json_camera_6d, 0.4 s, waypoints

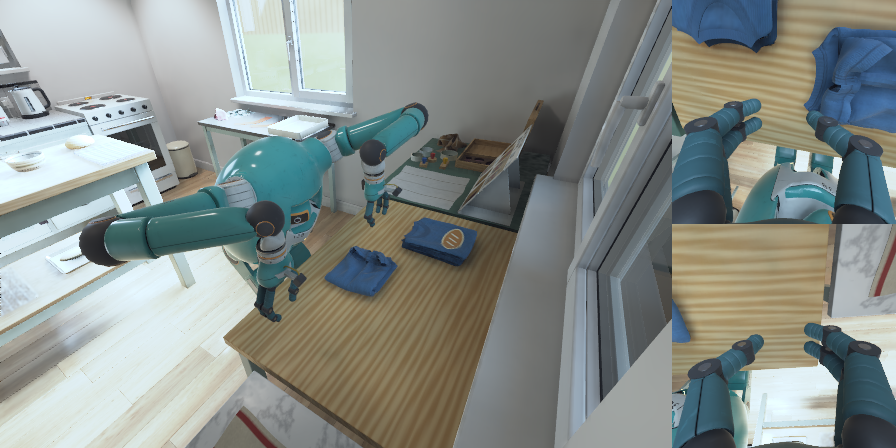R -122 186 717, 5 83 55, -57 48 -67, 45, tips 0 -32 146, 12 30 146, -12 30 147. L 133 -26 1015, 14 73 67, -51 63 -59, 50, tips 0 34 145, 12 -33 147, -12 -33 147. Base. Camera 687, -5 -83 -56
{"right": {"position": [-0.122, 0.186, 0.717], "rotation": [0.822, 0.281, -0.496, -0.568, 0.477, -0.671], "gripper": 0.045, "thumb": [0.000, -0.032, 0.146], "index": [0.012, 0.030, 0.146], "middle": [-0.012, 0.030, 0.147]}, "left": {"position": [0.133, -0.026, 1.015], "rotation": [0.849, 0.261, -0.459, -0.511, 0.628, -0.588], "gripper": 0.050, "thumb": [0.000, 0.034, 0.145], "index": [0.012, -0.033, 0.147], "middle": [-0.012, -0.033, 0.147]}, "base": [0.000, 0.000, 0.000]}

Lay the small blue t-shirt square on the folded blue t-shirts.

{"right": {"position": [-0.122, 0.186, 0.717], "rotation": [0.822, 0.281, -0.496, -0.568, 0.478, -0.670], "gripper": 0.045, "thumb": [0.000, -0.032, 0.146], "index": [0.012, 0.031, 0.147], "middle": [-0.012, 0.030, 0.147]}, "left": {"position": [0.062, 0.080, 0.927], "rotation": [0.829, 0.281, -0.483, -0.514, 0.722, -0.463], "gripper": 0.050, "thumb": [0.000, 0.034, 0.145], "index": [0.012, -0.033, 0.147], "middle": [-0.012, -0.033, 0.146]}, "base": [0.000, 0.000, 0.000]}
